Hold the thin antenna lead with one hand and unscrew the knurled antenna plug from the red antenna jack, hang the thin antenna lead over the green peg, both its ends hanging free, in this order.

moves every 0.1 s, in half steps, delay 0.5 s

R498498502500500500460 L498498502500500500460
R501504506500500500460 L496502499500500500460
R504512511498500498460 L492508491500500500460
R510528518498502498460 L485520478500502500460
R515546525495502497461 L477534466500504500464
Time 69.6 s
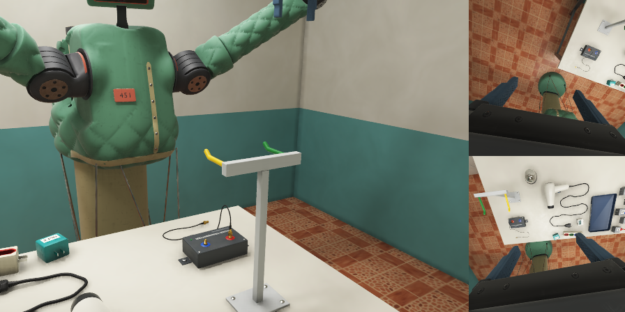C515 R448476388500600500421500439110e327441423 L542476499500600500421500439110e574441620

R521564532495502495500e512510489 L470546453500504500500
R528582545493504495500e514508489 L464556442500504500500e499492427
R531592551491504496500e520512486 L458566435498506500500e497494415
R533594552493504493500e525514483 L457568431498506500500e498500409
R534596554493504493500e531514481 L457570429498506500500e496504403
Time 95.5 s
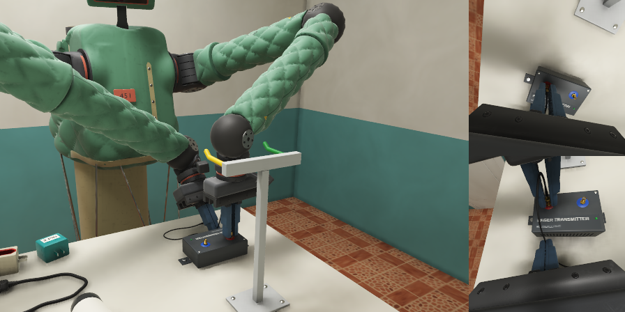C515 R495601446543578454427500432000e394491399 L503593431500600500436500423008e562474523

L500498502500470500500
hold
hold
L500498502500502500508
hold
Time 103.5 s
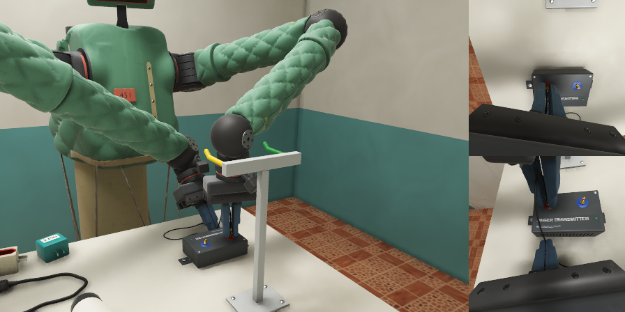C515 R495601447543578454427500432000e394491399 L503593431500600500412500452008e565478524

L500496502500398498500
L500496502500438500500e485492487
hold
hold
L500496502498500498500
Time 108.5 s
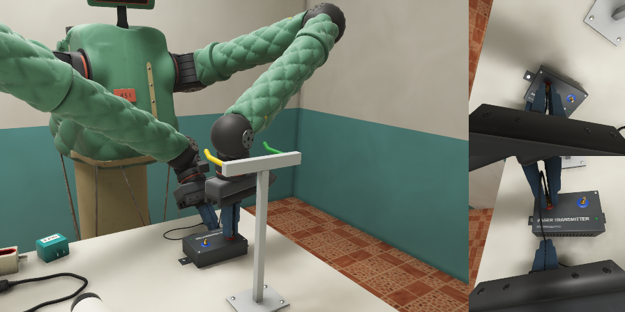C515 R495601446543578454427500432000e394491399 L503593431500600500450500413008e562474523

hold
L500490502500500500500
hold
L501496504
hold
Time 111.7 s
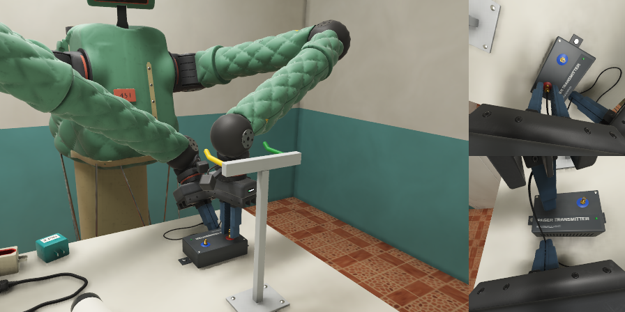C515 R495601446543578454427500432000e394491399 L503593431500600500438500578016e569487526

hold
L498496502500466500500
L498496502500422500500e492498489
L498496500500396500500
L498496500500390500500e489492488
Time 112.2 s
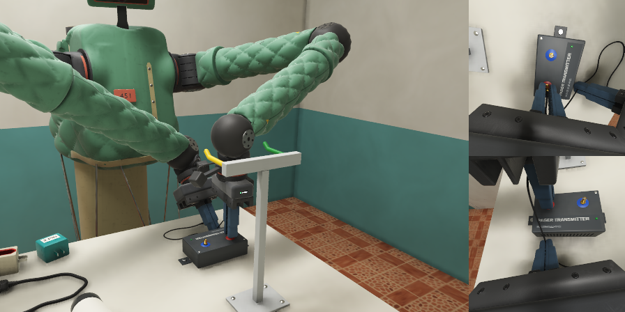C515 R495601446543578454427500432000e394491399 L503593431500600500458500591008e570488527

L498496500498392500500
L498496500498390500500e490488490
L500496500500390500500
L500496500500390500500e485488487
L500496500498390500500
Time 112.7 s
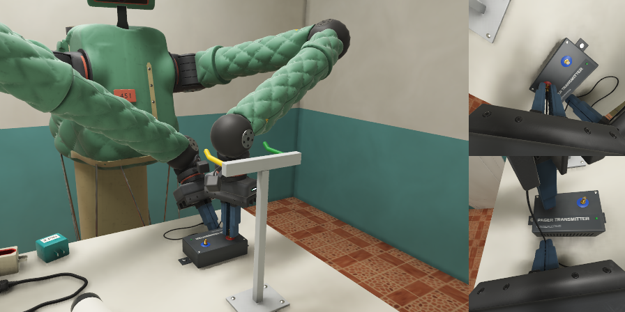C515 R495601447543578454427500432000e394491399 L503593431500600500410500543008e568485526

L500496500498390500500e485486487
L500496500500392500500
L500496502500390500500e483482487
L500496502498390500500
L500492502500390500500e479478486
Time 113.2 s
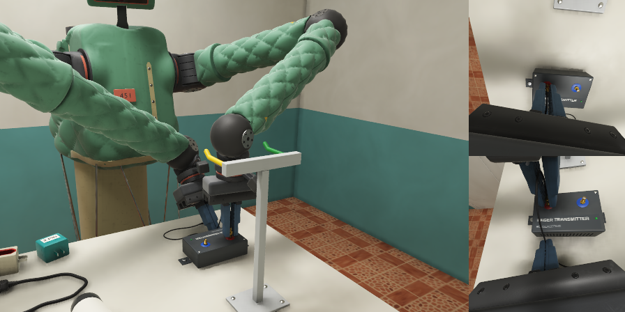C515 R495601447543578454427500432000e394491399 L503593431500600500412500452008e566480525

L500490502500398500500e476476484
L500490502500436498500
L500490502500480498500
hold
hold
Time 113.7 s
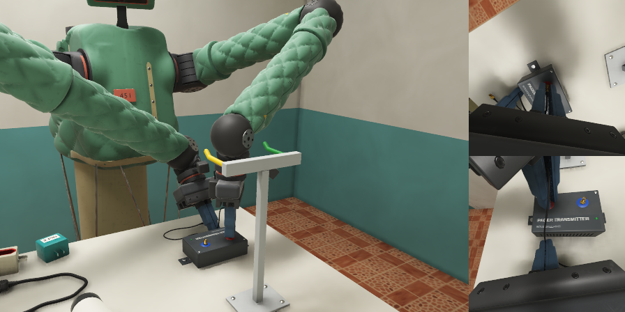C515 R495601446543578454427500432000e394491399 L503593431500600500497500400008e561473523

L501496504500500500500
hold
hold
hold
L501496504500500500508
hold
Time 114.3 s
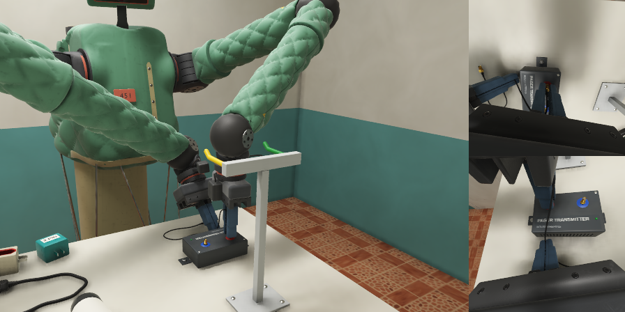C515 R495601446543578454427500432000e394491399 L503593431500600500536500407008e558467521

L499496504500504500500
L498496502500538500500
L500496502500582500500e518540500
L502498502500602500500
L500500502500610500500e521546502
L500500502500608500500
L498498502500608500500e516540501
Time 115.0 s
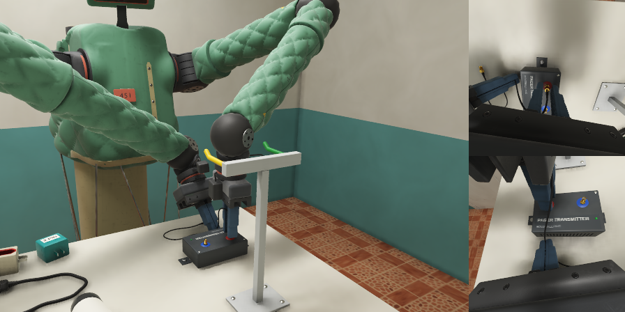C515 R495601447543578454427500432000e394491399 L503592431500600500535500406016e558468522

L500498502500610500500
L500496502500610500500e515538501
L501498504500610500500e512538500
L498496502500610500500e510532500
L498496502500608500500e508532498
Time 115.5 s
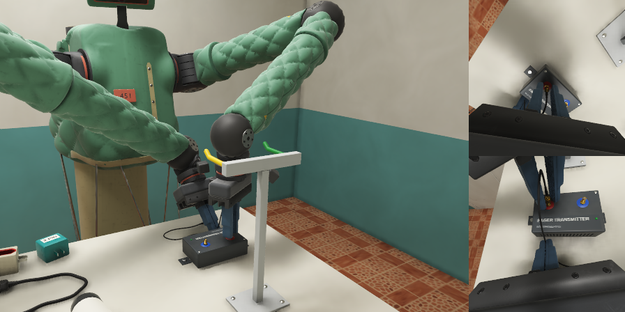C515 R495601446543578454427500432000e394491399 L503593431500600500446500416016e563476524

L500498502500608500500e508532498
L500498502500610500500
L500496502500608500500e508532498
L501498504500598500492
L498496502500560500500
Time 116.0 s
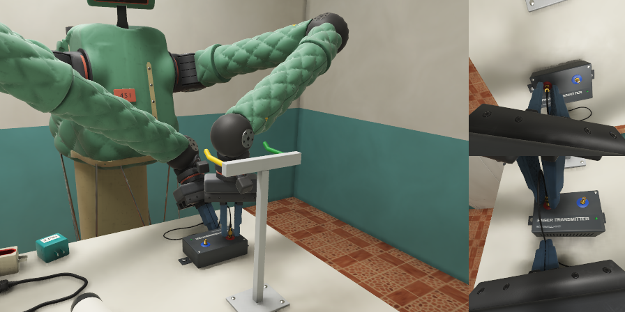C515 R495601446543578454427500432000e394491399 L503592431500600500401500514016e568484526

L498498502
L498498502500502500497e496506493
hold
hold
L498498502500488500500
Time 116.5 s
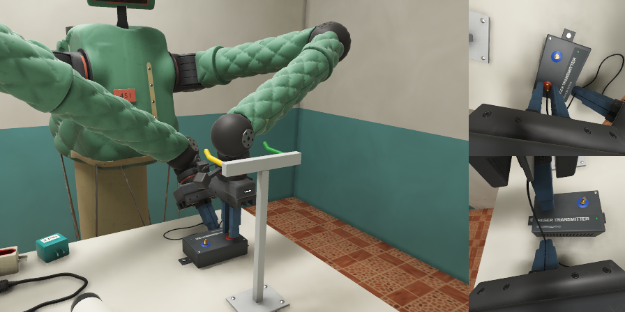C515 R495601446543578454427500432000e394491399 L503593431500600500455500590008e570489527

L498498502500448500500
L498498502500410500500e492498489
L498498502498396500500
L498498502498392500500e490490490
L500498502500388500500
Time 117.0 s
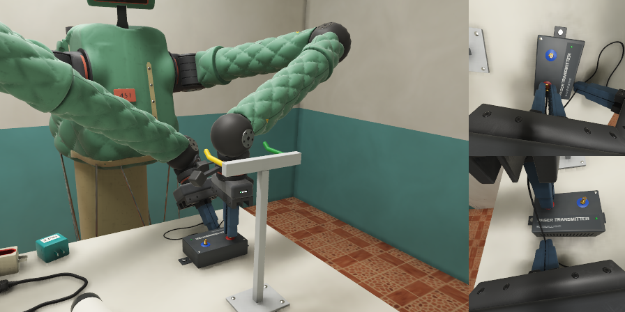C515 R495601447543578454427500432000e394491399 L503593431500600500458500591008e570488527

L500498502500390500500e487492486
L500498502500392500500e487490488
L498498502500390500500e487488488
L498498502498390500500e487488488
L500498502498392500500e487488488
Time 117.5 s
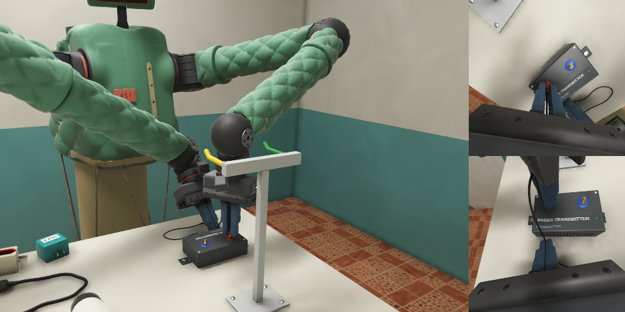C515 R495601447543578454427500432000e394491399 L503592431500600500403500525008e568483526

L500498502500390502500e485488487
L500498502500392500500
L500496502500392500500e481484486
L500492502500392500500
L500490502498410500500
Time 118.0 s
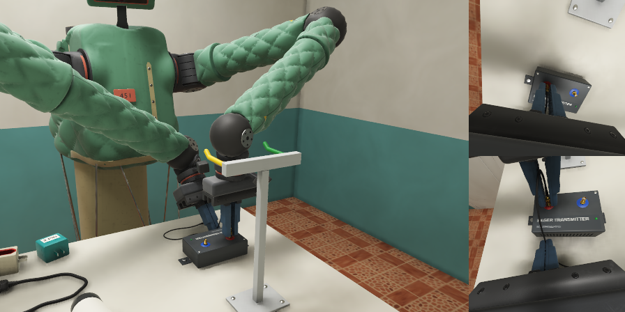C515 R495601446543578454427500432000e394491399 L503592431501600500423500436008e565478524

L500494502498454500500
hold
hold
L498496502
hold
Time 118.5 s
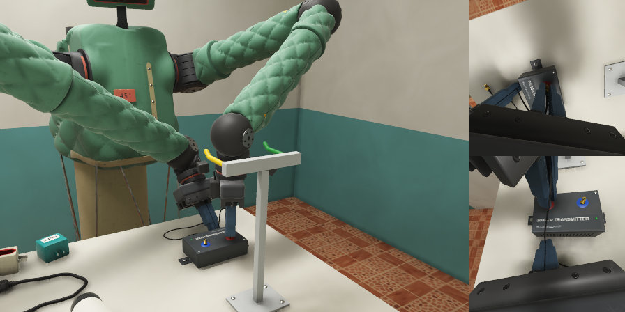C515 R495601446543578454427500432000e394491399 L503592431500600500516500401008e560470522

hold
L499496504
hold
hold
L500496502
Le496508491
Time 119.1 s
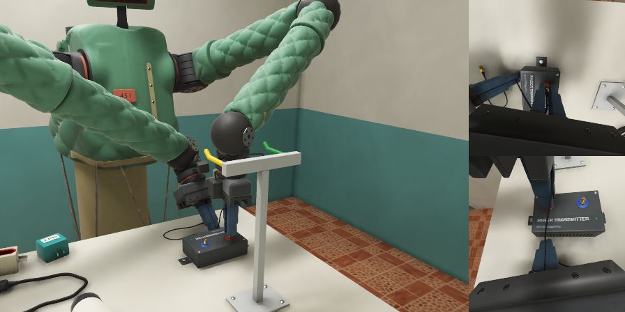C515 R495601446543578454427500432000e394491399 L503592431500600500536500407008e559468522

hold
hold
hold
L501496504500518500500
L501492504500538500500
L500490502500560500500
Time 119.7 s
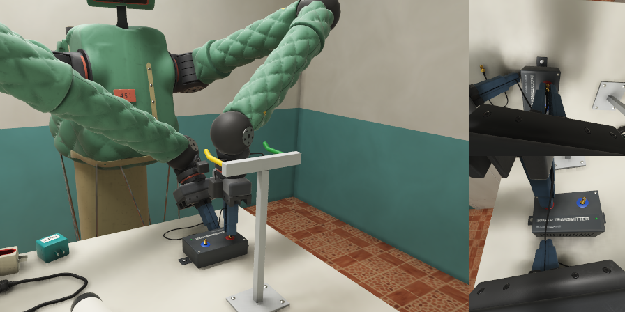C515 R495601446543578454427500432000e394491399 L503592431500600500536500407008e558468522

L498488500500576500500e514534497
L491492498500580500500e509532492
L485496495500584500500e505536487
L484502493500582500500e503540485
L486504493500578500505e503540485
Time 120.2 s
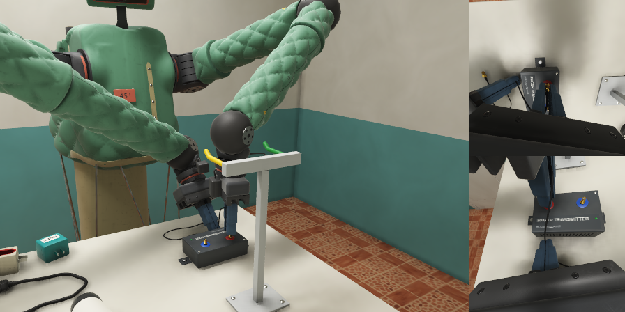C515 R495601446543578454427500432000e394491399 L503591431500600500522500403008e560469523

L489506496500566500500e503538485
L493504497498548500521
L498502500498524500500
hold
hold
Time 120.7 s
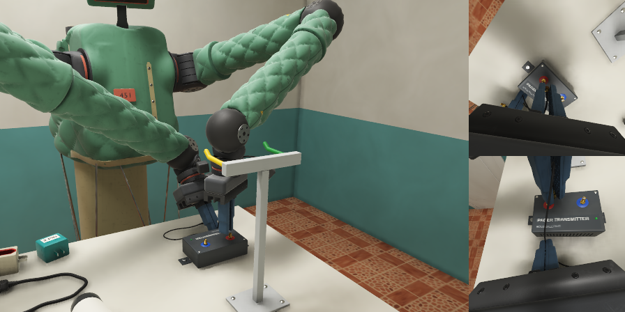C515 R495601446543578454427500432000e394491399 L500590429500600500449500414009e562475522

L498496502
R500496502 L498486502
R500492502 L501472504
R501488504 L503450504
R499482504 L503430505e498474513
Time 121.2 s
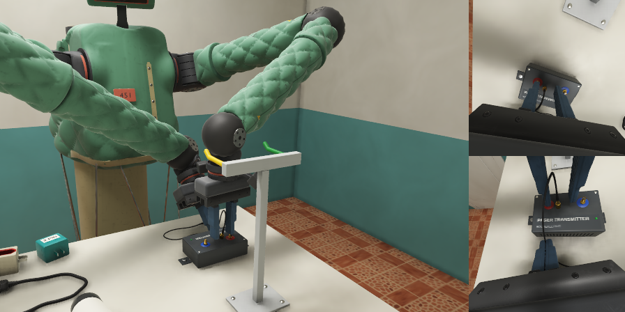C515 R495601446543578454427500432000e394491399 L498592428500600500421500439029e563479521

R499470504 L513416512e502466522
R498456502 L526412519e513470534
R500442502 L544416528500500500500
R501434504 L554424536
R502424502500502498500 L561432541502502500500
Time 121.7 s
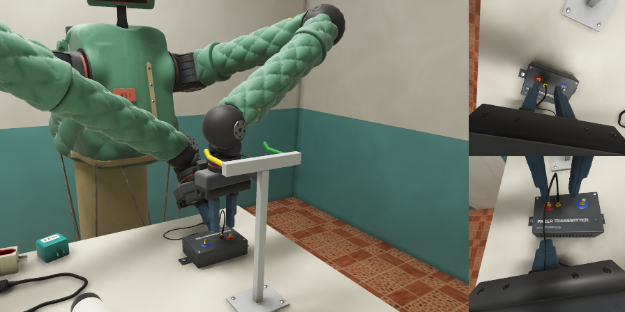C515 R495600446543578454427500432000e394490399 L499586428500600500421500438029e563476523

R502414500502504498500e473450510 L568432545502506500500e530484565
R504410497505510493500e471454510 L569438547500514500500e530490569
R505412497508518488500e471466508 L569442547500522500500e532500567
R507410493511526483500e468478504 L572450551502534500500e534512569
R508410488514534479500e470486502 L572454553500544500500e534516569
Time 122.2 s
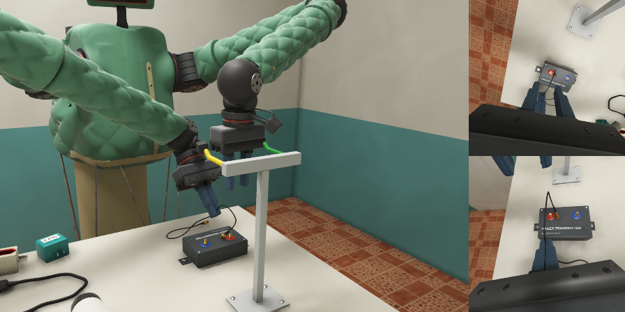C515 R495585447543578454427500432000e388479401 L509562435500600500421500439029e570464541

R509410486515540474500e473492499 L572458553500550500500e532520569
R509410486517542472500e478494500 L570460553500550498500e529520563
R511414483518542470500e482496500 L563464548502546498500e524520556
R513424483518542470500e490500500 L551468541502538500500e517516542
R514436477518544470500 L537476529500528500500
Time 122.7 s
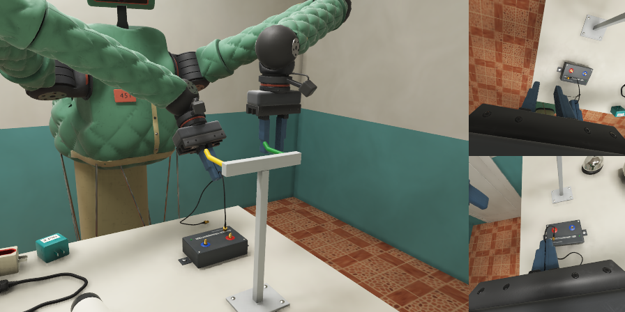C515 R496563445544577453419511443000e380469403 L527548446500600500411500454029e577461559

R517448474517544472500 L522486518500518500500
R518462468519544472500 L510492508
R521472465518544470500
R521478465518544470500
R522480467516542470500e519522494
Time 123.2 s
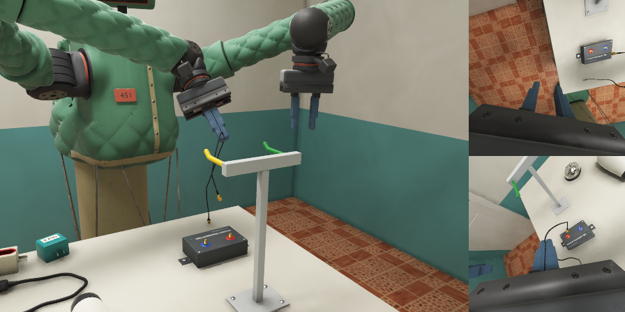C515 R500539440544573448411543486000e373465404 L546538461500600500400500498029e585465581

R522482467516542470500e519520494
R520482469517540472500
R517486474514534477500
R514488477511526482500
R507490484507518486500
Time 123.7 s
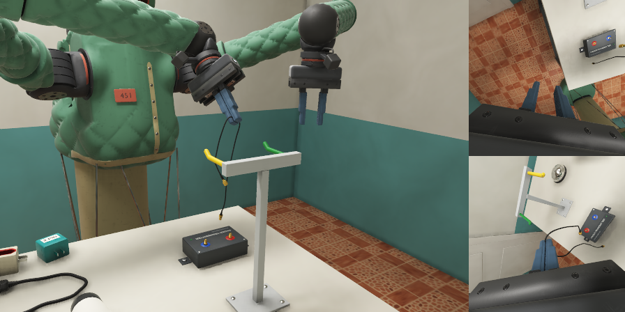C515 R505531432541572443427563527000e375469402 L549537462500600500400500504029e586466582

R502494491504512491500
R500496498
hold
hold
R498496500
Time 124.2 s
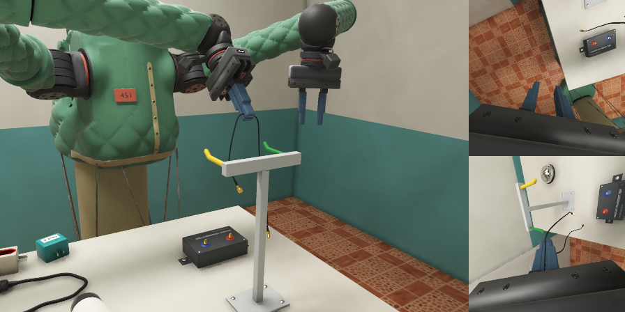C515 R511527424537571440457570557000e378473401 L548537462500600500400500504029e586465582

hold
R496496499 L496498499
hold
hold
hold
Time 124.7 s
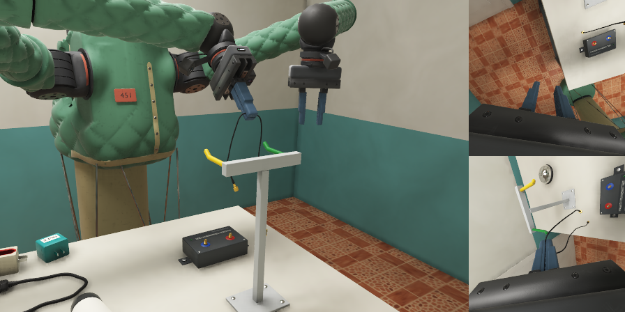C515 R512527423537571440463571560000e379474401 L548537462500600500400500504029e586465582

hold
hold
hold
hold
hold
